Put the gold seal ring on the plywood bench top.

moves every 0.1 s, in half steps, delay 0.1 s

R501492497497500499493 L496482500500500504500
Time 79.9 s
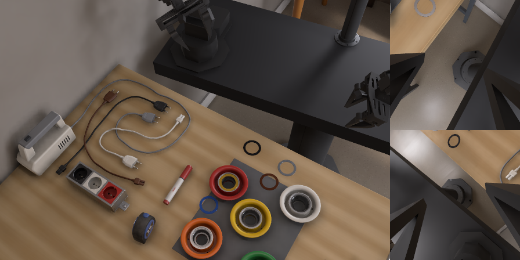C556 R491713464539585465410526464066 L589737417451587505514502599066

R503492485497500502500
R504490463496498505488
R512494436495496507500
R521498412494494510493
R529508394495492512500
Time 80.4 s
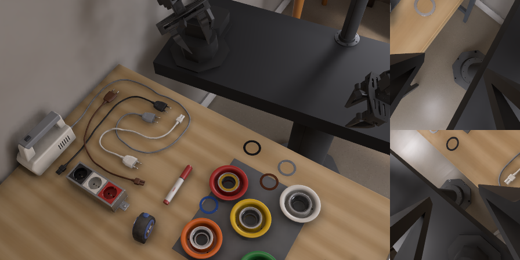C556 R492714457537586466410524464045 L589737417451587505514502599066

R534518382496490514494
R534528375495490515500
R533536373495490515493
R533544373495490515500
R534548375495490515493
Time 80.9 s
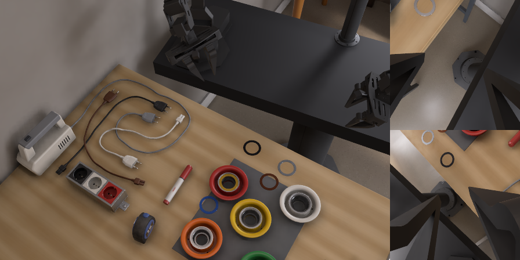C556 R498722435531590469411517458032 L589737417451587505514502599066

R534554377495488515500
R533560380495488515493
R530564384495490515500
R531568385495490515497
R533568389495490515500
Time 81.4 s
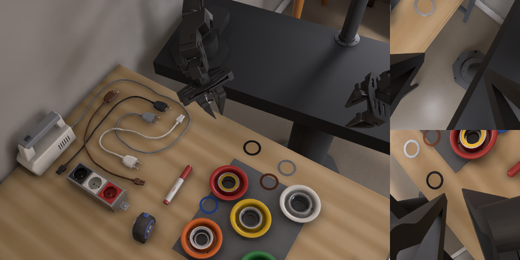C556 R503737413524593471413508452015 L589737417451587505514502599066

R534572391494490513500
R532566399494490513500
R529558410494490510500
R525544426493492508500
R523532439494494506500
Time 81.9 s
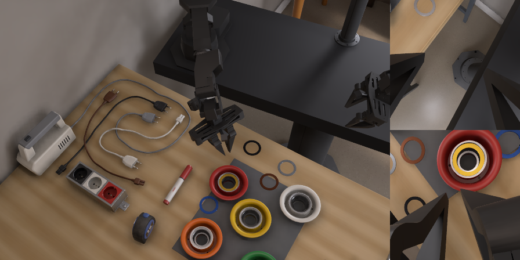C556 R508755395518595473416501446015 L589737417451587505514502599066

R518516455
R514500469
hold
R508480486
hold
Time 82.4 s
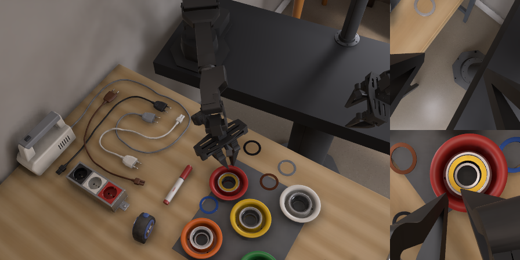C556 R510759391517595474417500445015 L589737417451587505514502599066

R505484481
R503494468
R500506456
R497518446492498498500
R496522449
R496522456491500496500
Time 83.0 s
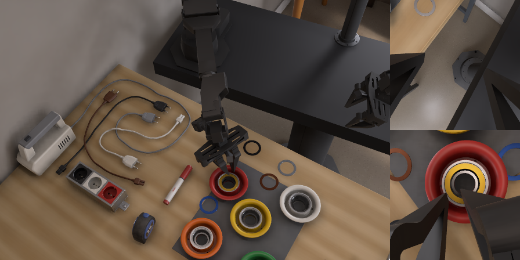C556 R510764386518595473417500444015 L589737417451587505514502599066

R494516469494502497500
R495512480
R497504486
R496494489495500499500
hold
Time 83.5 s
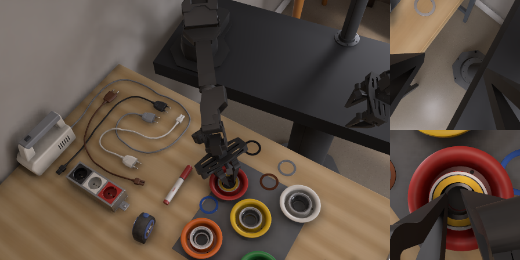C556 R510770383519594472417500444015 L589737417451587505514502599066

hold
hold
R495488496
R496488498497500499515
R497488499
R497484499
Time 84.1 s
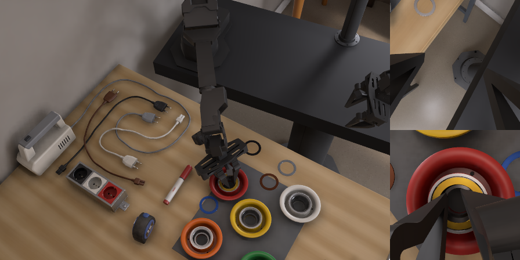C556 R510770383519594473417500444026 L589737417451587505514502599066

hold
R499482498
hold
R499480498
R499474498
R497464499496500500500
R496444498493500499500
R496420493490500499500
R496404489488502500500
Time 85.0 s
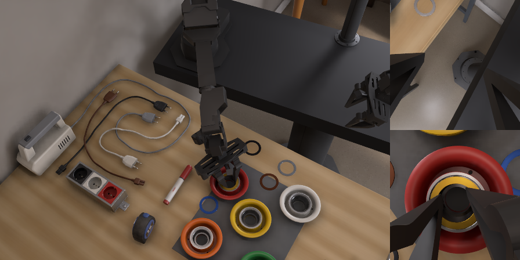C556 R510770384519595474417501444026 L589737417451587505514502599066

R496394481486502499500
R497404479
hold
hold
R498444488
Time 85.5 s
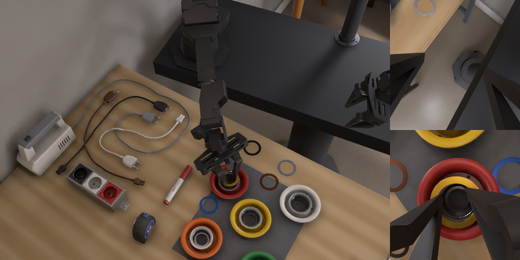C556 R510763383519594473417500444026 L589737417451587505514502599066

hold
R498446492487502498500
R492448509486502496500
R484450532485504495500
R469456559484506493500
R454460577481508490500
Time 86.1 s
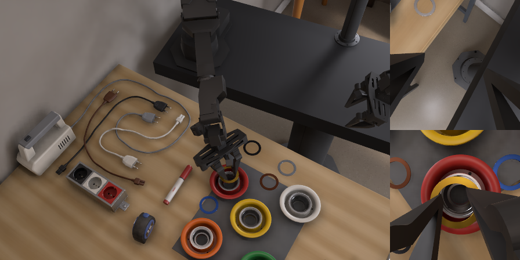C556 R508761389521593470417501445026 L589737417451587505514502599066

R444468587478510490500
R439480590476512491500
R442502588476514491500
R449520580479514491500
R460536564484512493500
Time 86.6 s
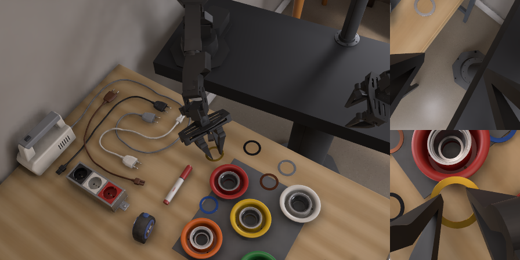C556 R498765407524588459414500450026 L589737417451587505514502599066

R468546546
R479544528494506497500
R486536512
R491528505
R493522499
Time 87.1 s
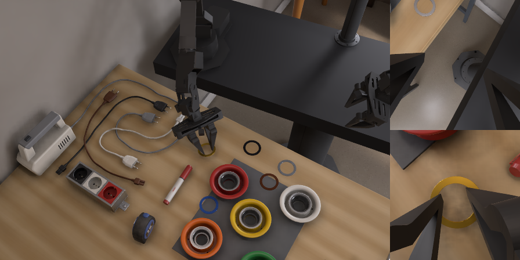C556 R495774412524587456413500452027 L589737417451587505514502599066

hold
R494500497
hold
hold
R495496499497502499490
R495496499498502501490
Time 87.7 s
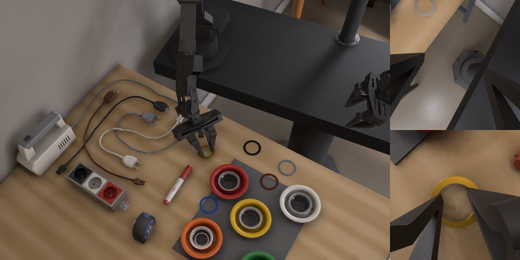C556 R495776412524586456412500452018 L589737417451587505514502599066

hold
R492496498498502501503
R493488499
R497476502
R496454509495500499500
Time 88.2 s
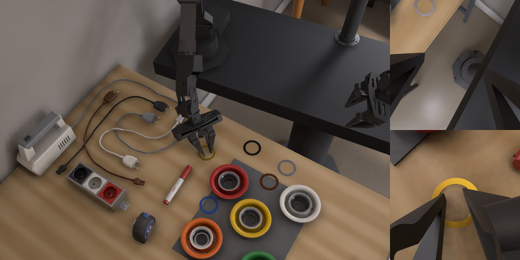C556 R495776412524586456412500453020 L589737417451587505514502599066

R495428515488498495500
R488404519479498491540
R482394524469500486540
R478392526462502482516
R477396529460504479500
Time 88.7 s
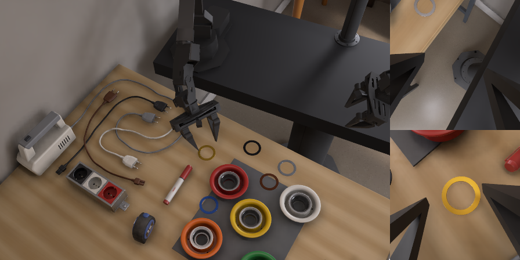C556 R494763417530580448414500450066 L589737417451587505514502599066

R479402528460506479500
R481412527464506481500
R484428521471504485500
hold
R494466506
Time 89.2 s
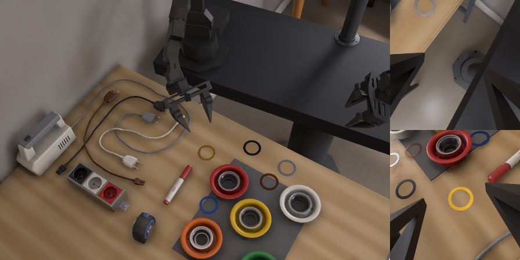C556 R491750422537564433413500451066 L589737417451587505514502599066

R497478502494502497500
hold
hold
hold
hold
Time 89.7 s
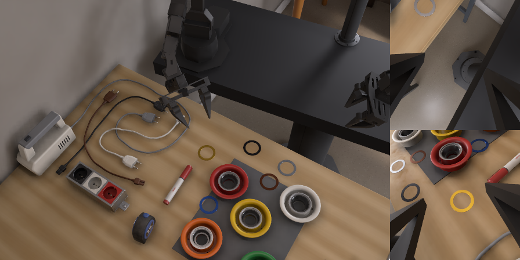C556 R491750422538563432413501451066 L589737417451587505514502599066

hold
hold
hold
hold
hold
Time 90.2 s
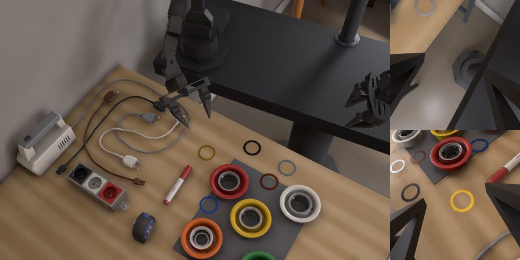C556 R491750422538563432413501451066 L589737417451587505514502599066

R496482498
done
